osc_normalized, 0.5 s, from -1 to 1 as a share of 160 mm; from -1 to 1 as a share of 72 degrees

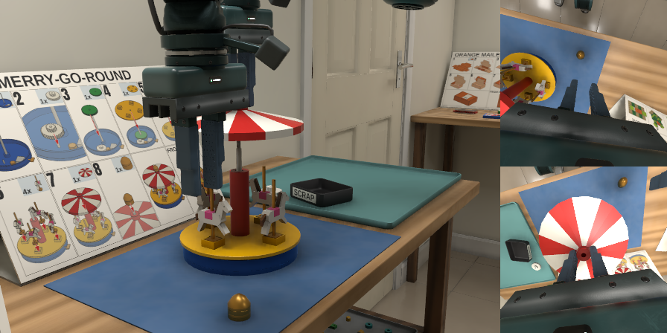R 502 31 225, -1 0 -100, 0 100 0, 25. L 421 202 157, -1 -1 -100, 2 100 -1, 24. Base. Camera 56 610 293, 58 -79 -22, -81 -59 -1

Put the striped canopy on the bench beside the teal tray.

[-0.133, -0.543, -0.046, -0.002, -0.002, -0.044, 0.98, 0.085, -0.660, 0.006, 0.003, -0.002, -0.060, 0.57, 0.000, 0.000, 0.000]
